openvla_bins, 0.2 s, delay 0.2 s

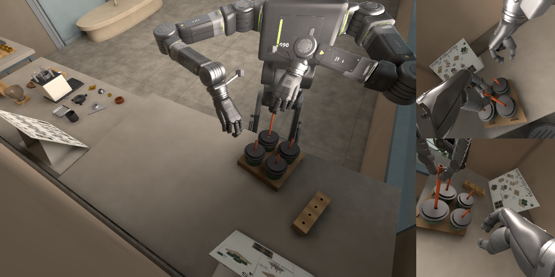R 95 -35 834, 9 63 77, 48 66 -58, 22, tips 15 28 125, 24 65 125, 6 66 125, -10 40 66, -21 39 60. L 249 -111 814, 0 62 79, 52 -67 53, 0, tips 15 -39 124, 24 -56 126, 6 -52 125, -10 -40 64, -21 -39 58. Base. Camera 847, -9 -62 -78

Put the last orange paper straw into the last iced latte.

128 128 128 128 128 128 58 128 128 128 128 128 128 128 128 128 128 128 128 128 128 128 128 131 131 128 128 128 0 128 128 128 128 128 128 128 128 128 128 128 128 128 128 128 128 128 128
